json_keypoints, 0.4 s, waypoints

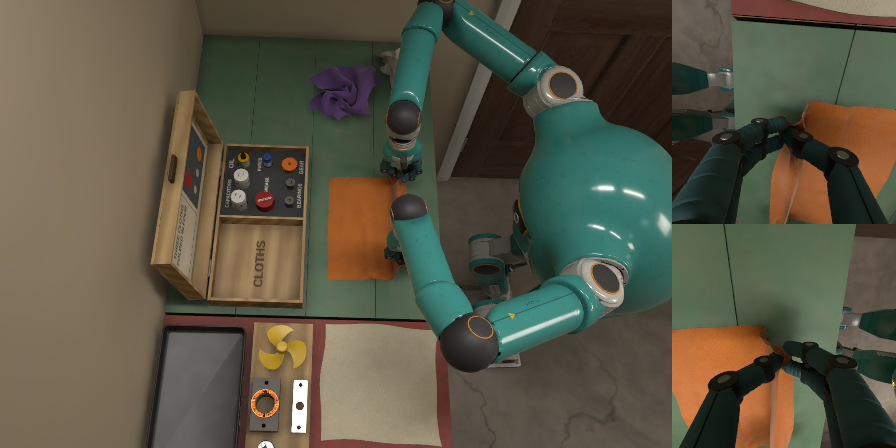R 417 -127 822, -12 0 -99, -99 -5 12, 0, tips 0 -6 143, 12 7 145, -12 6 144. L 411 95 826, -12 0 -99, 99 6 -12, 0, tips 0 5 143, 12 -5 144, -12 -7 144. Base. Camera 614 646 2126, -3 -44 -90, -100 -2 4
{"right": {"points": [431.4, -126.7, 941.5, 427.4, -126.7, 821.1, 407.5, -127.7, 823.5], "thumb": [0.0, -6.1, 142.6], "index": [11.5, 7.1, 144.7], "middle": [-11.5, 5.7, 144.4]}, "left": {"points": [426.2, 95.5, 944.7, 421.2, 95.6, 824.4, 401.4, 94.5, 826.9], "thumb": [0.0, 5.1, 142.6], "index": [11.5, -5.2, 143.9], "middle": [-11.5, -7.1, 144.2]}, "base": [0.0, 0.0, 0.000]}

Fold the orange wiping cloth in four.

{"right": {"points": [460.9, -126.4, 949.9, 448.7, -126.6, 830.1, 429.0, -127.4, 833.8], "thumb": [0.0, 19.0, 126.0], "index": [11.5, -13.8, 133.0], "middle": [-11.5, -14.8, 133.5]}, "left": {"points": [460.9, 94.9, 953.0, 448.1, 95.5, 833.3, 428.5, 94.5, 837.0], "thumb": [0.0, -19.7, 125.7], "index": [11.5, 13.8, 133.2], "middle": [-11.5, 13.7, 133.4]}}
